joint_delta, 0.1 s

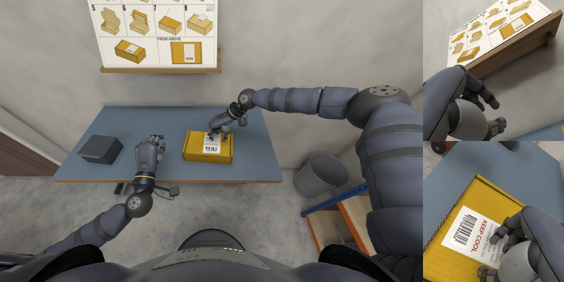R joints 92 26 -112 82 125 -44 -44, 535 -29 930, -11 -2 -99, 12 99 -3, 21, tips 15 21 124, 16 72 126, 6 43 75, -10 40 66, -21 39 59. L joints -10 45 -37 134 108 52 -81, 458 186 1008, 89 -9 -44, -45 -9 -89, 5, tips 15 -33 124, 16 -61 125, 6 -44 74, -10 -40 66, -22 -39 59. Torso joints 732. Base. Head 0 52. Camera 125 0 1436, 62 0 -79, 0 -100 0

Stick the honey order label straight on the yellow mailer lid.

R479490505472509482487499t500500500i500498499m500500500r500500500l500500499 L503496499496501500498499t500500500i500500500m500500500r500500500l500500500 B500500500 E500500
